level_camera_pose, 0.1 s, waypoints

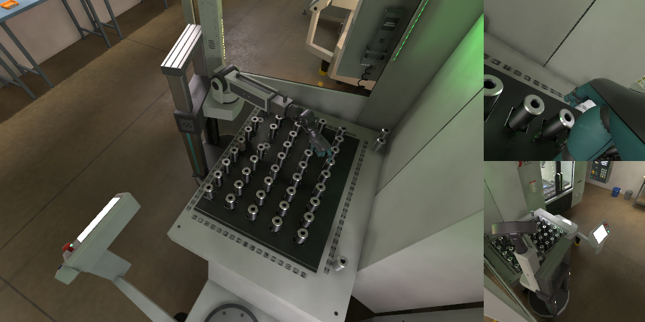R 422 1074 774, 9 99 -10, 70 -14 -70, 93, tips 15 -9 122, 23 103 119, 6 105 123, -9 31 79, -18 32 70. Base. Camera 1216, 0 83 56, 100 0 0
R605769444509599490570486430093t500500500i500500500m500500500r500500500l500500500 B500500500

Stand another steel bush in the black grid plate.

R624769450512599489573484434093t500501500m500499500r500500498l501500500
